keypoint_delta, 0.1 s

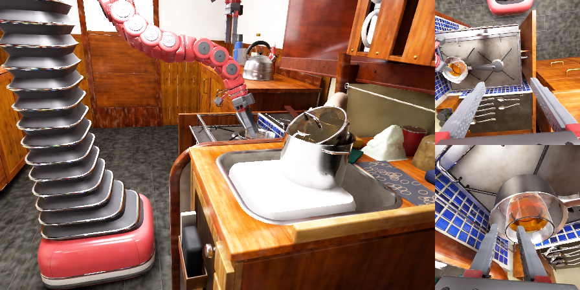R 150 327 922, 44 88 -18, 38 0 93, 32. L 55 29 1212, 0 100 0, -25 0 97, 80. Camera 1131, 2 39 92, 100 -5 0

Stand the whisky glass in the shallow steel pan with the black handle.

R495462498491500481508500522 L500500500499500500499499500
